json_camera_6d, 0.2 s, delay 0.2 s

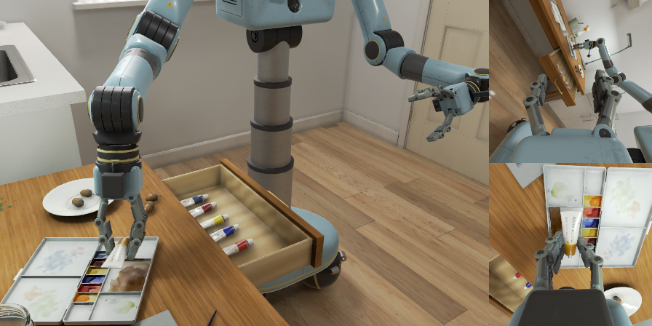R -201 141 717, -3 97 23, -100 -1 -6, 22. L 398 -99 964, -79 40 -47, -37 -92 -14, 80. Camera 589, 0 -89 -45
{"right": {"position": [-0.201, 0.141, 0.717], "rotation": [0.056, 0.228, -0.972, -0.998, -0.012, -0.060], "gripper": 0.022}, "left": {"position": [0.398, -0.099, 0.964], "rotation": [0.487, -0.063, -0.871, -0.375, -0.916, -0.143], "gripper": 0.080}}

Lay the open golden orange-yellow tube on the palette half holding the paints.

{"right": {"position": [-0.200, 0.144, 0.718], "rotation": [0.058, 0.230, -0.971, -0.998, -0.018, -0.064], "gripper": 0.020}, "left": {"position": [0.398, -0.099, 0.964], "rotation": [0.486, -0.063, -0.872, -0.374, -0.916, -0.143], "gripper": 0.080}}
